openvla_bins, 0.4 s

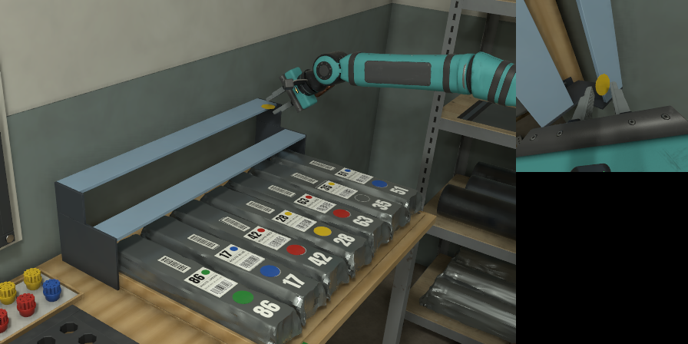R 47 -193 1760, -67 35 66, -48 -88 -2, 30. Camera 782, 5 -90 -43

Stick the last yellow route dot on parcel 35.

128 128 127 128 128 128 70
